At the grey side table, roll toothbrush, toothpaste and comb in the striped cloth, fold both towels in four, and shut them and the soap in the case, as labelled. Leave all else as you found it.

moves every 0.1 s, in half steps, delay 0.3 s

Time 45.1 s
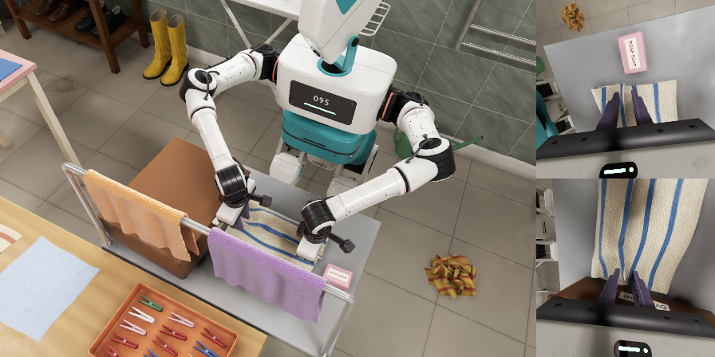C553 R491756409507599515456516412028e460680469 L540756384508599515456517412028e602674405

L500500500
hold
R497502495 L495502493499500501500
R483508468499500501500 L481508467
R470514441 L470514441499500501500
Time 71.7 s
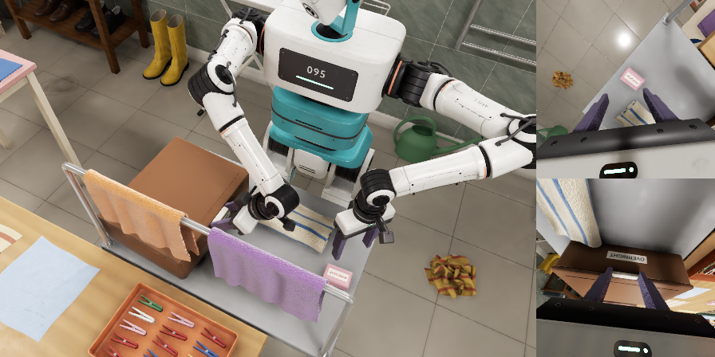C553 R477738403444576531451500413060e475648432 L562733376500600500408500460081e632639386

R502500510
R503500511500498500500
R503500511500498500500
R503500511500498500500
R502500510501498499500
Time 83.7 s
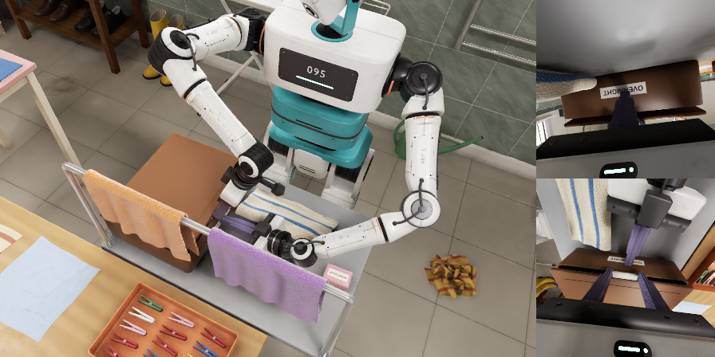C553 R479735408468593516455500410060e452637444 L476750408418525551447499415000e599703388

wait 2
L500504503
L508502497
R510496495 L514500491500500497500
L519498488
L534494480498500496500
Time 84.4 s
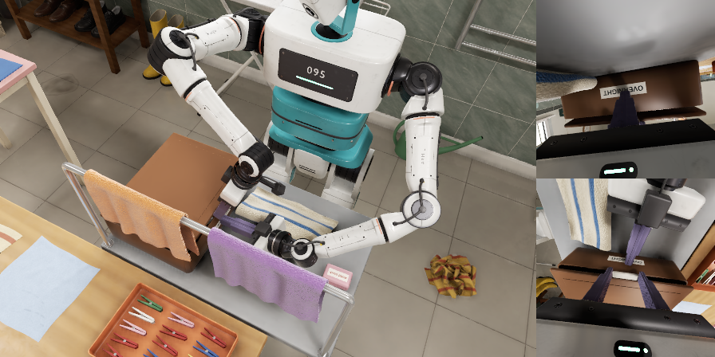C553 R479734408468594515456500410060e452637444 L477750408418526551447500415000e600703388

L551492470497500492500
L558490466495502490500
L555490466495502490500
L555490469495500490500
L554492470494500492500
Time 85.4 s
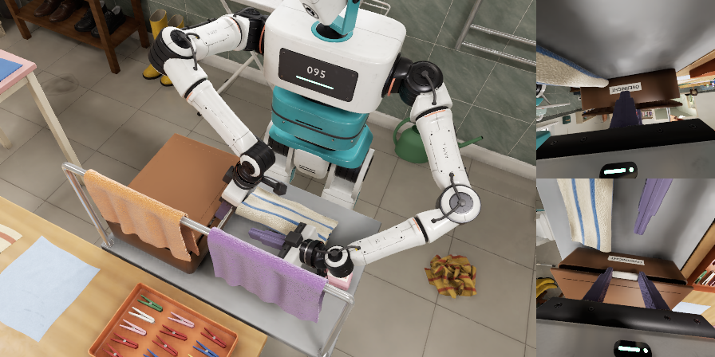C553 R480734408469594515456500410060e453637444 L498746395422537549447500415000e616690383

R499480501500500497500e495484509
R496464502500500497500e492476515
R492446503500500497500e488470522
R488436508
R484428509500500500500
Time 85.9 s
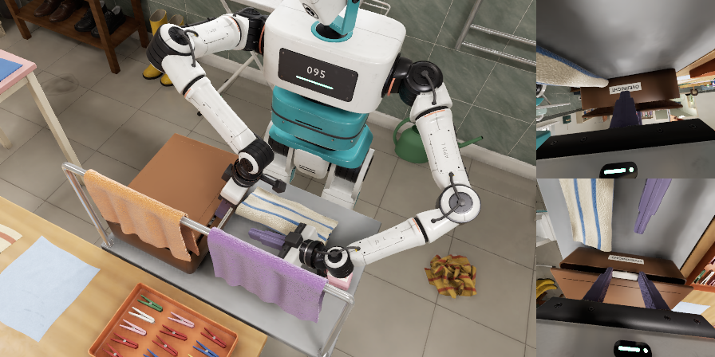C553 R480730408471595514456500410060e451634446 L497746395422537550447500415000e615690383

R479424511500500497500
R474424511
R471426514499500499500
R467430516500500497500
R463432518500500497500e479472548
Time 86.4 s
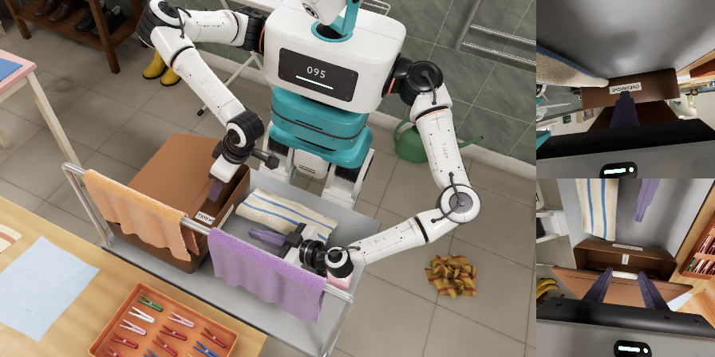C553 R475711410474596513456500410060e445625456 L497746395422537550447500415000e615690383

R457434521499500499500
R456436522499500499500
R452440524500500497500
R449444524500500497500
R445448526
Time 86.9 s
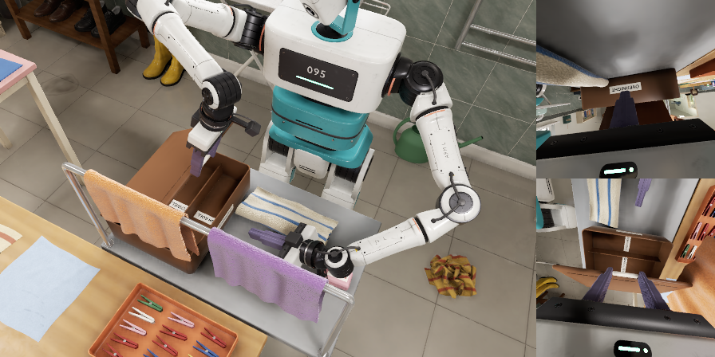C553 R465692415477597511456500410060e438619470 L498746395422537550447500415000e615690383

R443450527499500499500
R439454529500500497500e479498551
R438458530500500497500e482500551
R437464532499500499500
R434468532499500499500
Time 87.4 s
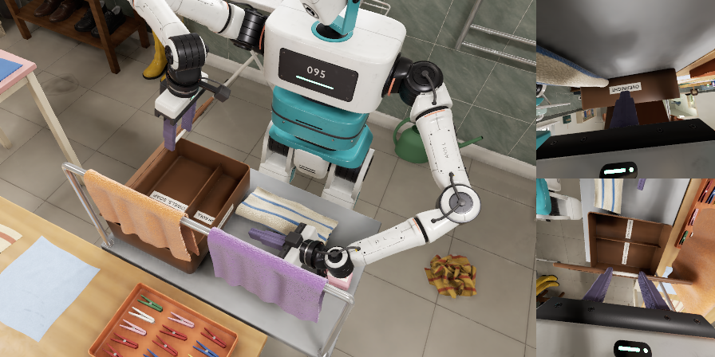C553 R450678423481598509456500410060e431618484 L497746395422537550447500415000e615690383

R431472535500500497500
R431476535500500497500e484512542
R430482534500500497500e493502544
R430488534e494504543
R432492534500502500500e491512535
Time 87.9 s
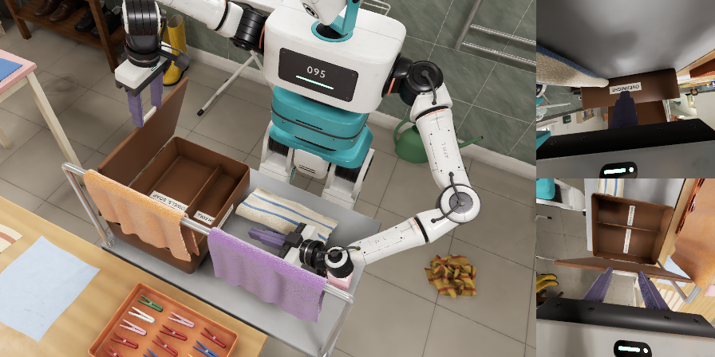C553 R432669432485599508456500410060e426622497 L497746395422537550447500415000e615690383

R437496532500500497500e489518530
R446500527
R456504522500500500500
R463504518
R470504516500500500500
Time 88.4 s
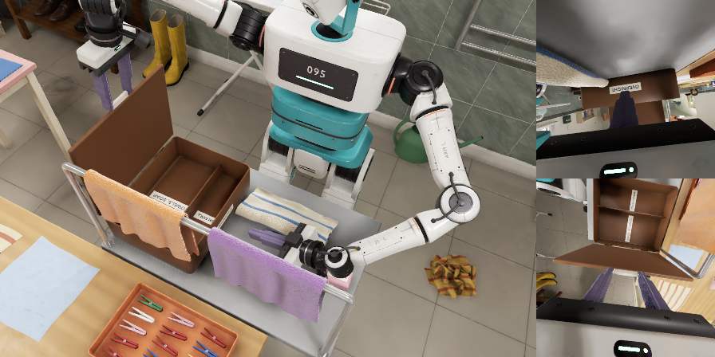C553 R414667440488599506456500410060e423625507 L497746395422537550447500415000e615690383

R482504508
hold
R500502500
hold
R499502501
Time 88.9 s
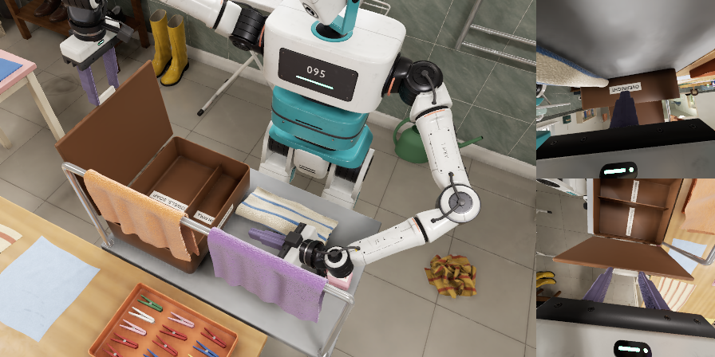C553 R408667443488599506456500410060e422627509 L497746395422537550447500415000e615690383

R493504505
R486504506
R485506508500500497500
R484506509
R484506509
R485506508
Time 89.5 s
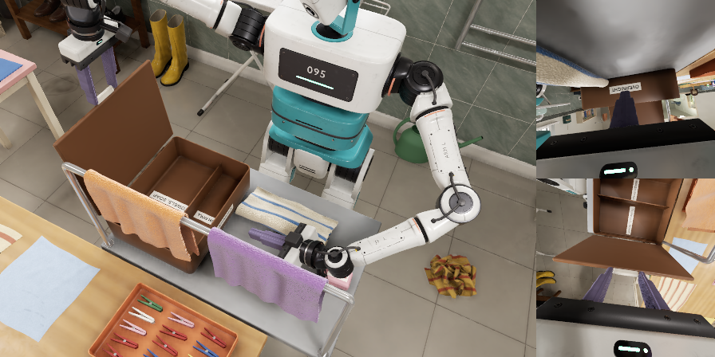C553 R406668444488599506456500410060e422628510 L498746395422537550447500415000e615690383

R490504505
hold
hold
hold
R495504503
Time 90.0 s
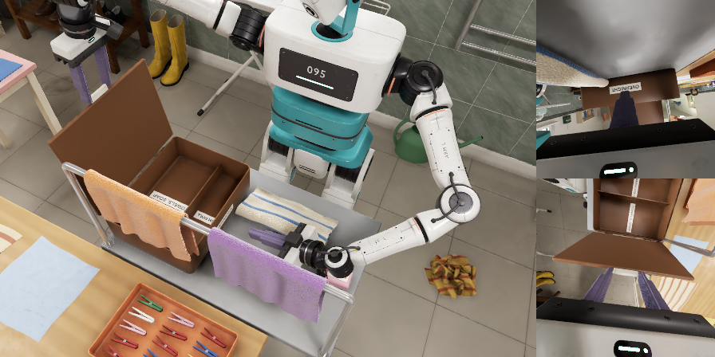C553 R402668446489599505456500410060e421630511 L497746395422537550447500415000e615690383

R490506505
R486506506
R485508508
R485508508
R485508508
hold
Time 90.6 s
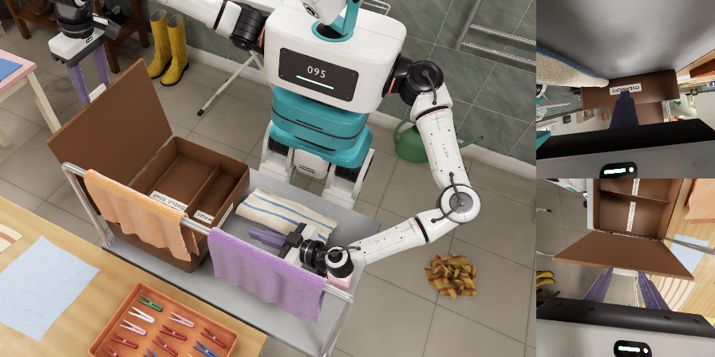C553 R400669447489599505457500410060e421630512 L498746395422537550447500415000e615690383

R496506502500500500500
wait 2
R501504499
R507502495
R511502494
R511502494
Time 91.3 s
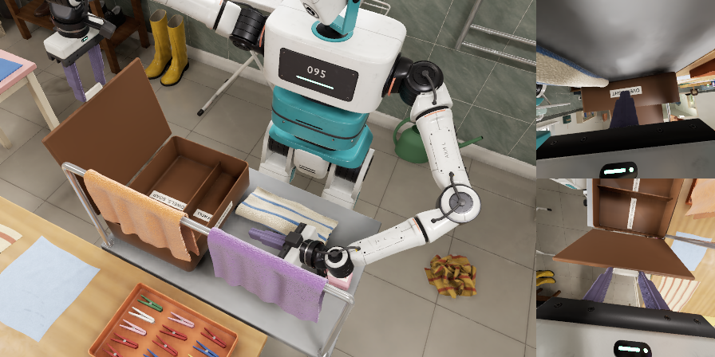C553 R398669448489599505456500410060e421631512 L498746395422537550447500415000e615690383

R510502495
R510500495e504492501
hold
hold
hold
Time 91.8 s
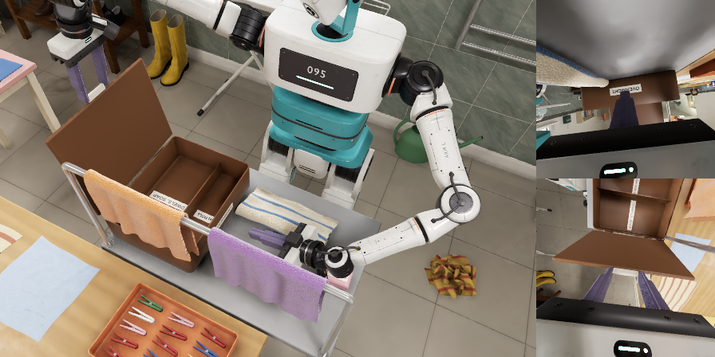C553 R401669447489599506456500410060e421630511 L498746395422537550447500415000e615690383

R499500501
hold
hold
R500500500
hold
R500500500
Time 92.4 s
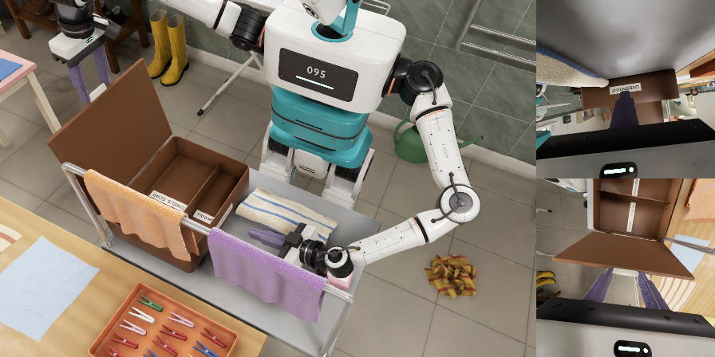C553 R401669447489599505456500410060e422629512 L498746395422537550447500415000e615690383

hold
hold
R500498500
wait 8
R500500500500500500520
hold
hold
hold
hold
hold
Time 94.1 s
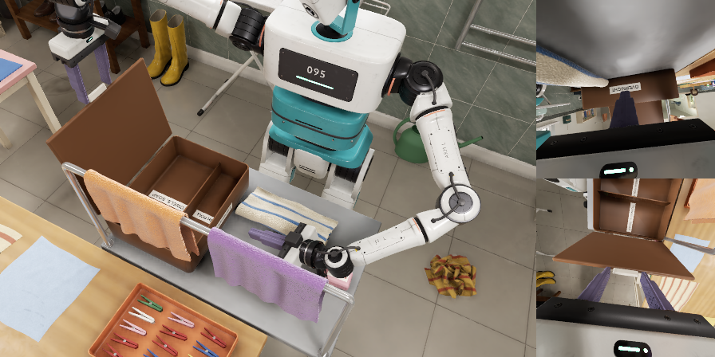C553 R401668447489599505456500410080e422629512 L497746395422537550447500415000e615690383

R501496499
R504484498
R505474497
R505470497
R504476498
R503486500
hold
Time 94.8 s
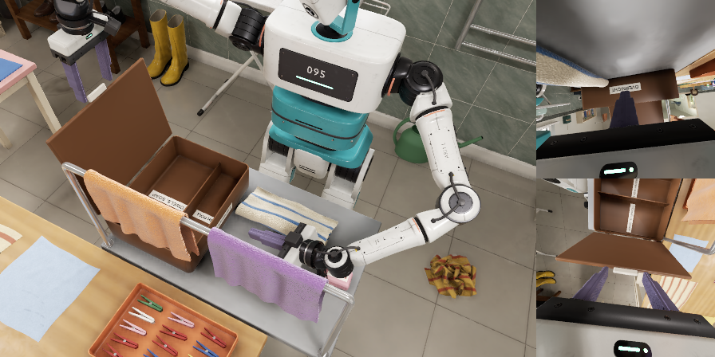C553 R402665446489599505456500410080e423627510 L497746395422537550447500415000e615690383

R500500500
hold
R515504495499500499500 L512500495497500495510
R549510485498500496500 L537498482489498482509
R574514477497500495500 L559496473486496474515
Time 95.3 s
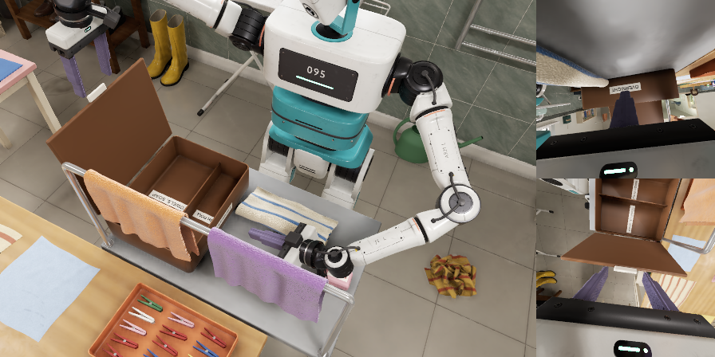C553 R403662446489599505456500410080e423626509 L497746395422537550447500415000e615690383

R584516476495500493500e503494497 L566496471484494473500
R585516474497502492500e505490494 L566496471484496473513
R582514474497502492500e505490488 L566494471483496471500
R582516474497500492503e504492487 L568496469483496471507
R582516474495500490500e505492486 L568496469484496473500
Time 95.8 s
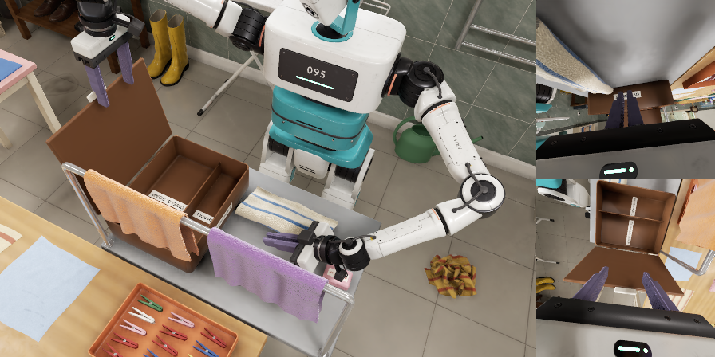C553 R421666440494600503456500410080e423625509 L512745389430559541450501413023e624674381

R581524476 L559496473487498472505
R575540479498500496500 L544498481489498477500
R570554479 L533500487490498481505
R570558479 L530502487492498482500e494466500
R571558480 L530500487493498483505e494472500
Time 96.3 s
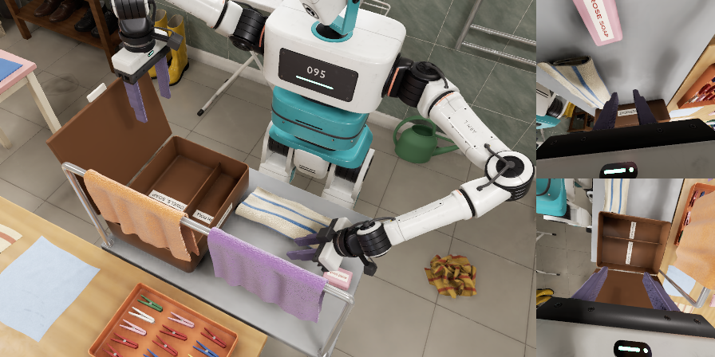C553 R443672434499600501455500411083e425623504 L528744381446579529453500412035e629658382

R570558482 L532500488493498483500e503484503
R570558482 L532500488491498484505e504486504
R570558482 L530500487491498484500e503488503
R570558482 L530500487493498483505e501492501
R571558480 L532500488493498483500e503490503
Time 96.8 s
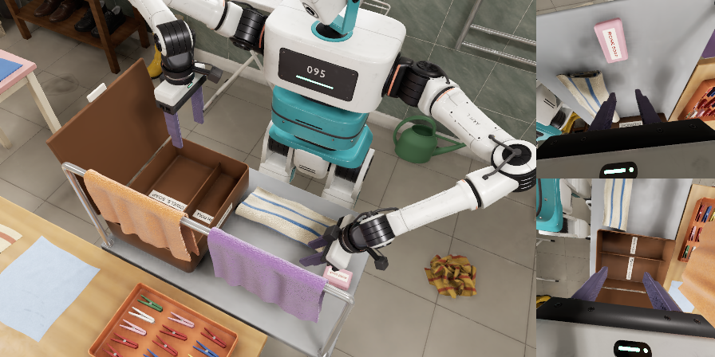C553 R462688428499600501455500411083e426622494 L537744378459589521456500410050e630652382

R571558480 L532498488492498482505e499490501
R570558482 L532498488492498482500e501494501
R570558482 L530498487491498484505e501494501
R570558482 L532500488493498483500e497490500
R570558482499498499503 L533500487493498483505e497492500
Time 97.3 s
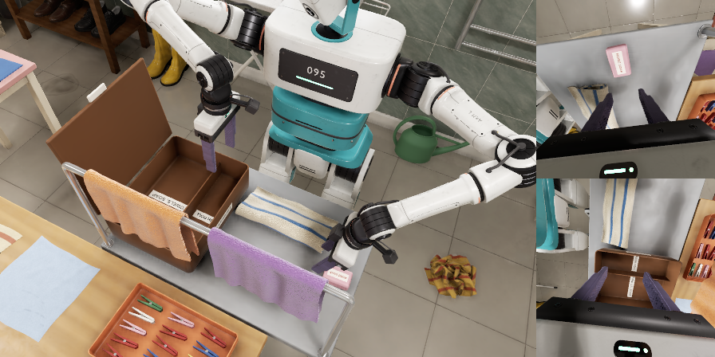C553 R481704423499600501455500411083e433620478 L545744374473595513458501409060e630650383

R570558482 L532498485491498484500e500500500
R568560481499500499500 L528500490492498485500e500500500
R564564479 L522506493494498486500e490500496
R560570481 L515510495495500488500
R559572483 L512512495495500488500
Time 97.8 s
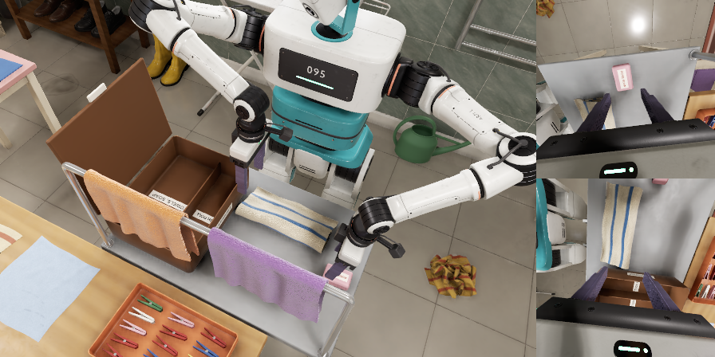C553 R500721418499600500456500410083e445623458 L554744371487599506460500409070e630648383

R559572483e558534444 L512512495495498488503
R559570483 L514512496497498489500
R549556485 L511510497497498492500
R524528492
hold
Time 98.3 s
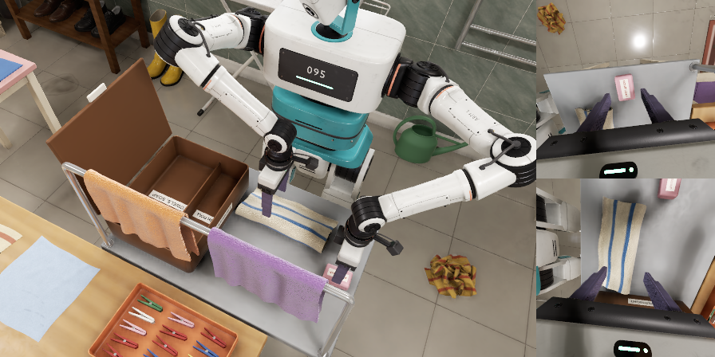C553 R517740414500600501456500410086e460632442 L558747370498600501461500408070e626648382

hold
R500500500
hold
hold
hold
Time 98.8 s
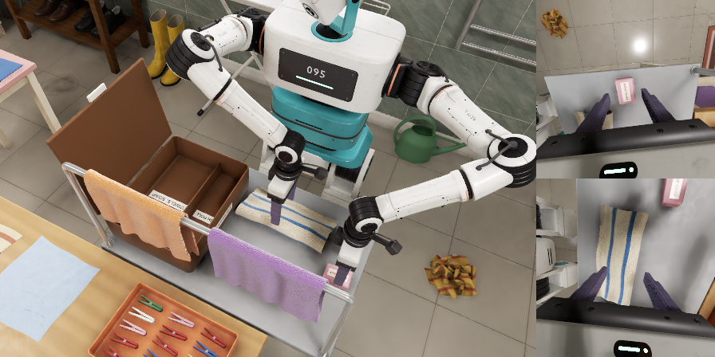C553 R520744412500600500456500410086e463635439 L558748370500600500461500408073e625648381

R501518501 L499514501500500500497e500516497
R503538500 L497530503500500500495e497530495
R506548500 L496536504e493530493
R506546500 L496534504e487520494
R503542500 L497534503
R500538500 L499536501
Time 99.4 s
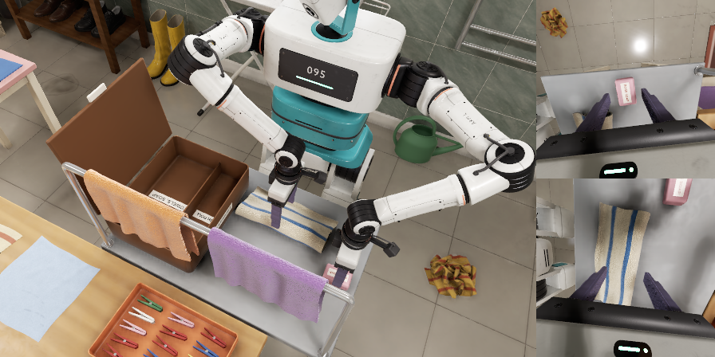C553 R520751412500600500456500410086e465639437 L558753370501600500461501408073e625652380

R500536500 L500536500
R500534500 L500532500
R500522500 L500518500
L500506500
hold
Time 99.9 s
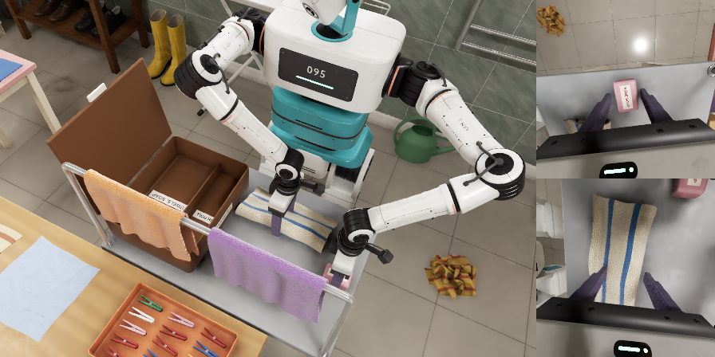C553 R521761412500600500456500410086e467645434 L558762371500600500461500408068e622657379

hold
R500502500500500500497 L500500500500500500497
hold
hold
hold
R500502500499500501497 L500500500500500500497
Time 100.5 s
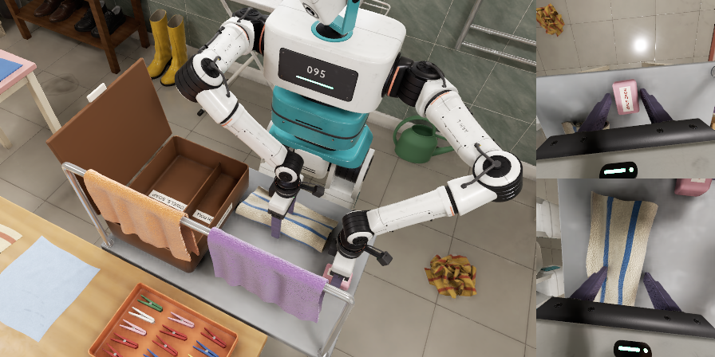C553 R521762412500600500456501410086e467646434 L558763371500600500461500408068e622657379

hold
R499502499499500501497 L500500500500500500497
hold
R499502499497500500497 L500500500500500500497
hold
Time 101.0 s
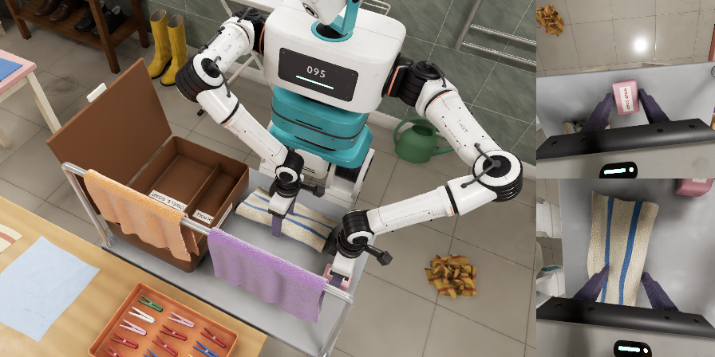C553 R521762413500600501456501410077e468646434 L558763371500600500461500408059e622657379

R497502497500500500497 L500500500500500500497
hold
R498502496499502501497 L500500497500500500497
hold
R497502497499500501497 L500500500500500500497
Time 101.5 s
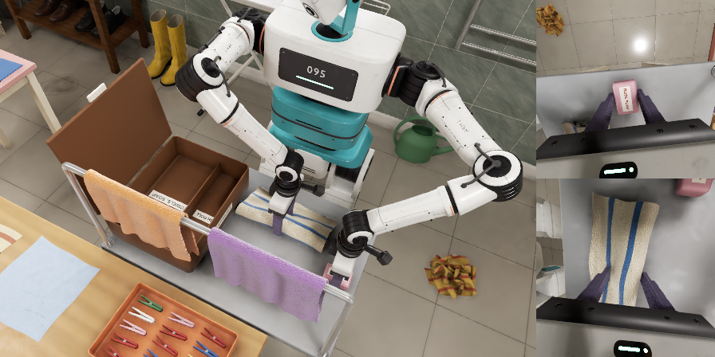C553 R521762413501600501456501410071e467646434 L558763371500600500461500408053e622657379

hold
R497502497497500500497
hold
R497502497499500501497
hold
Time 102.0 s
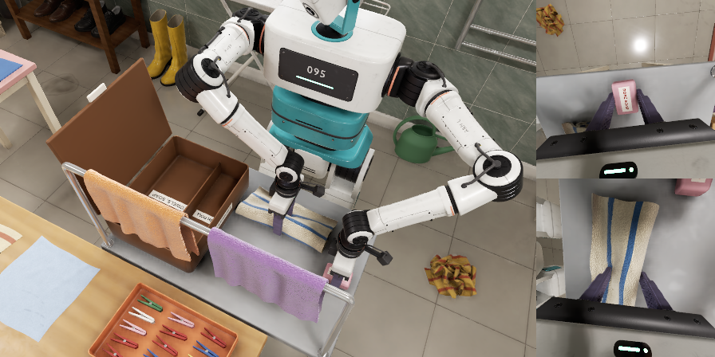C553 R521762413500600501456501410064e467646434 L558763371500600500461500408050e622657379

R498504496499500501497
hold
R497502497499500501497
hold
R497502497499500501497
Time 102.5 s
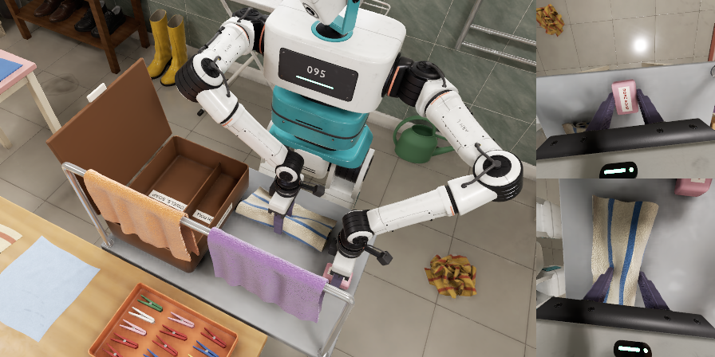C553 R521762413500600501456501410058e468646434 L558763371500600500461500408050e622657379

hold
R497502497497500500497
hold
R497502497499500501497
hold
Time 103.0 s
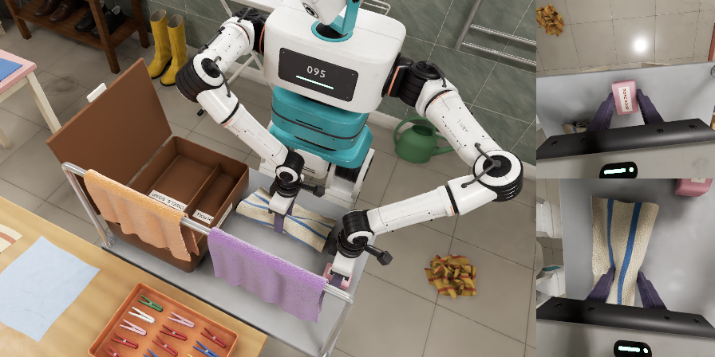C553 R521762413500600501456501410051e467646434 L558763371500600500461500408050e622657379

R497502497500500500497
hold
R499502499499500501497
hold
R499502499499500501497
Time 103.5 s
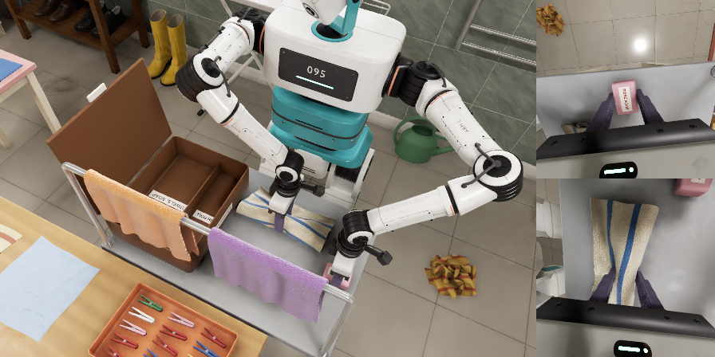C553 R521762413501600501456501410046e467646434 L558763371500600500461500408050e622657379

hold
hold
R498494496 L501496499
R498486496 L501490499
R497480497 L501486499
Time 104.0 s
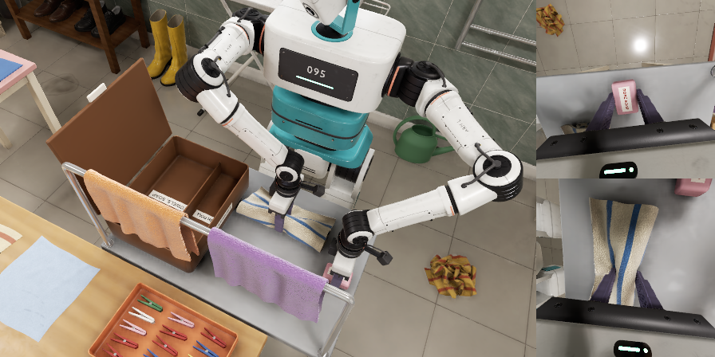C553 R521762413500600500456500410044e468646434 L558763371500600500461500408050e622657379

R499476499500500500497 L503486500
R499468499 L505482497
R496460496 L508478494
R494458495 L511476491
R494458495 L511478491
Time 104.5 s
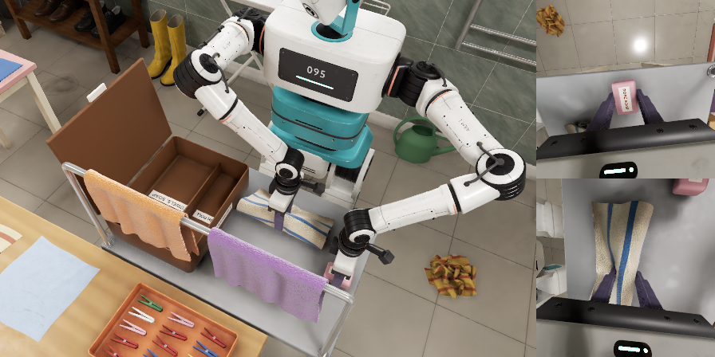C553 R520757412500600500456500410044e466643436 L558760370500600500461500408050e624656380

R494458495e491472513 L511478491
R496460496 L509478492
R499476499 L504486496
R499492499
L500500500
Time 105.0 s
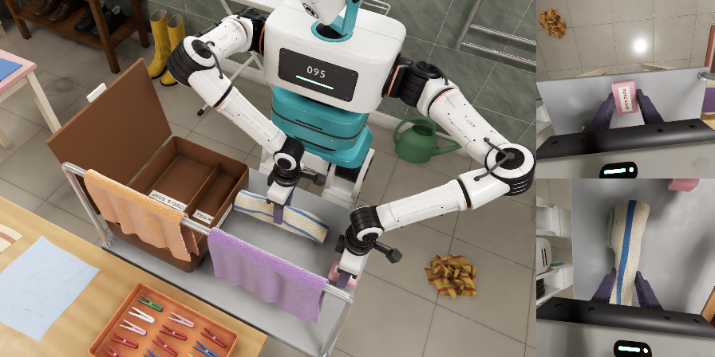C553 R519746411500600500456500410043e463636439 L561754368500600500461500408050e628653381

hold
hold
hold
hold
hold
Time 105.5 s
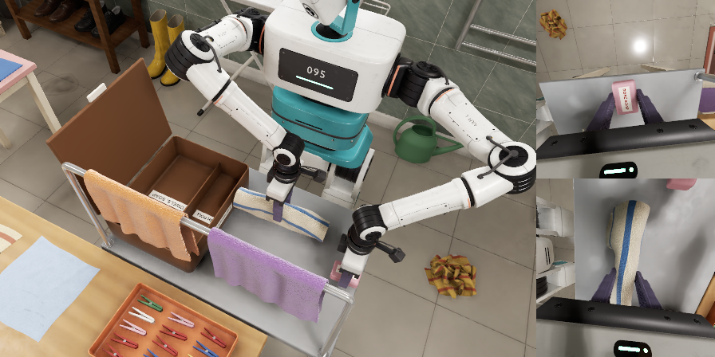C553 R519744411500600500456500410043e463635439 L561753368500600500461500408050e628653381

hold
hold
hold
hold
hold
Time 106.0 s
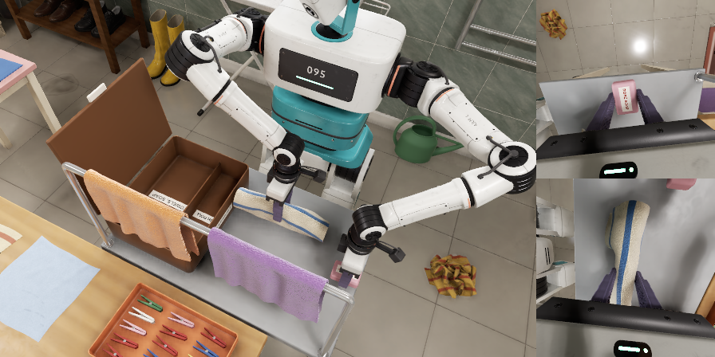C553 R519744411500600500456500410043e463635439 L561753368500600500461500408050e628653381

hold
R499478499
R497456495
R497446492 L500498500
R494448492500498500500
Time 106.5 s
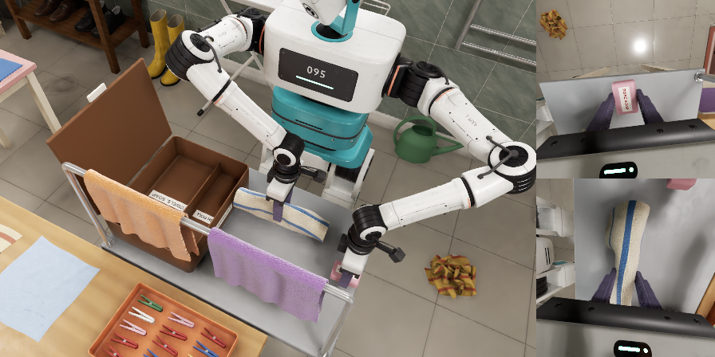C553 R519744411500600500456500410043e463635440 L561753368500600500461500408050e628653381

R483452492500486500500
R471456493500472500500
R464458495500466500500
R464460495500466500500
R467474498500468500500
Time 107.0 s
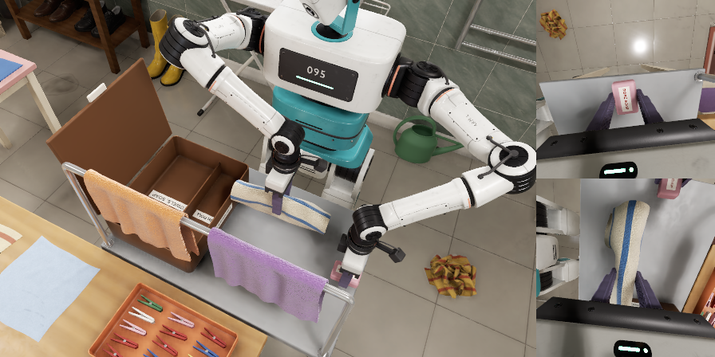C553 R516730409500600500463500407043e457629445 L561753368500600500461500408050e628653381

R467492500500470500500
R466500502501470501500
R466500502501472501500e478502515
R466498502500472500500
R466498502500470500500
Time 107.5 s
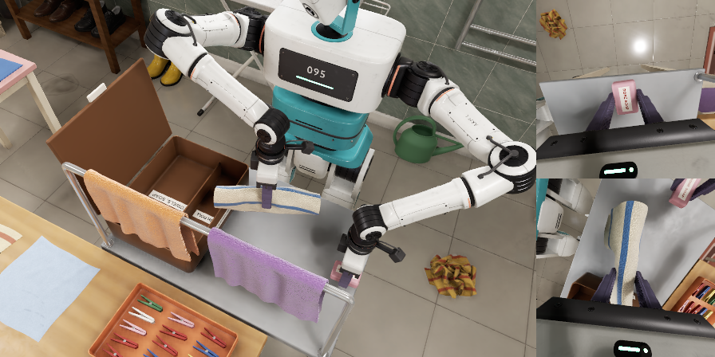C553 R506723408500600500493500400043e449630450 L561753368500600500461500408050e628653382

R466498502500470500500
R466500502500472500500
R468500503501472501500
R468498503500470503500
R466498502499470501500
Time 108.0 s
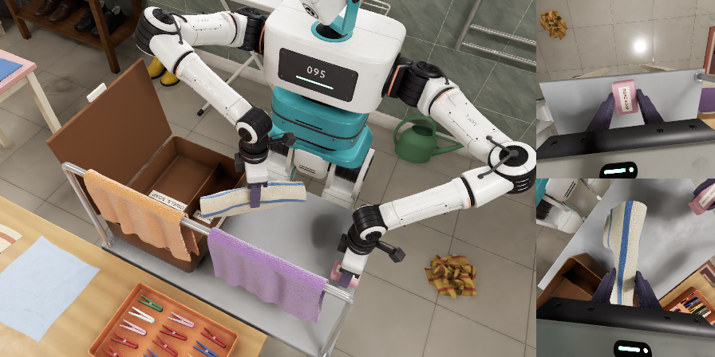C553 R497723408501600500520500402043e442632455 L561753368500600500461500408050e628653382

R466498502500470500500
R466498502500470500500
R466498502500472500500
R468500503500472500500e481504521
R469502505499472499500e483502522
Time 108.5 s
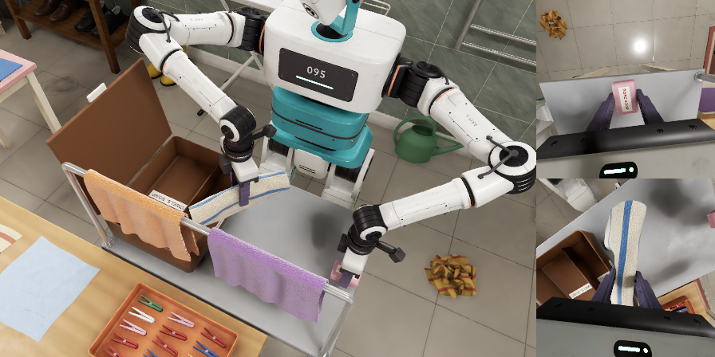C553 R488723409500600500547500412043e436634460 L561753368500600500461500408050e628653382

R469504505499472499500
R469504505499474499500
R469504505499474499500
R469502505499472499500
R469502505499472499500
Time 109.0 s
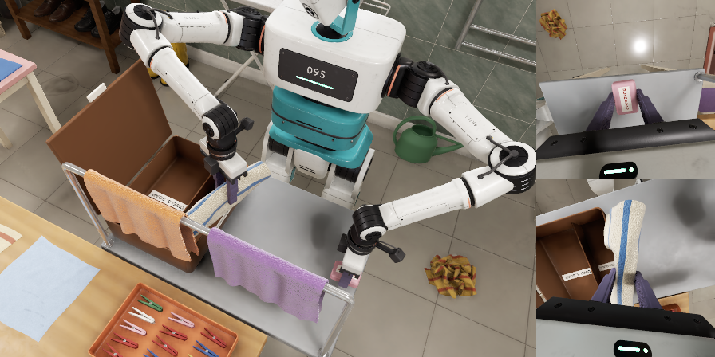C553 R479723410501600499568498427042e430636466 L561753368500600500461500408050e628653382

R468502503499472499500
R468504506499472499500
R471504506499476499500
R483502504499486499500
R494498500500494500500
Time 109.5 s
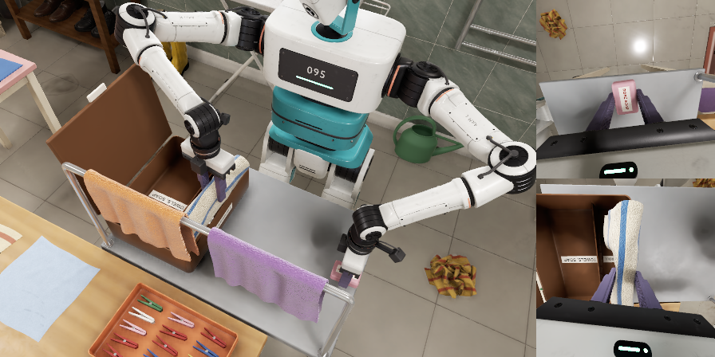C553 R471724411504600498585496448042e425640473 L561753368500600500461500408050e628653382

R500498500
hold
hold
hold
hold
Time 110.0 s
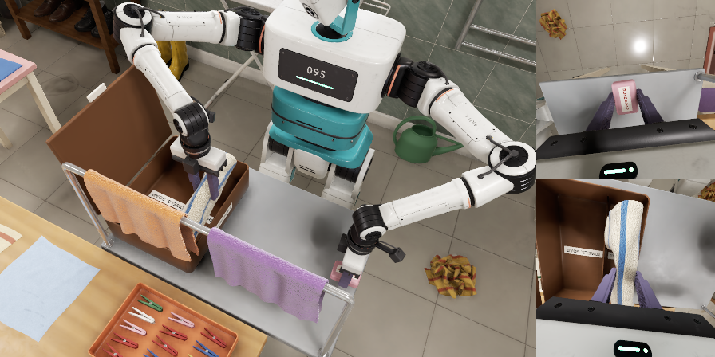C553 R467725412504600498590495456042e424641475 L561753368500600500461500408050e628653382

hold
hold
hold
hold
hold
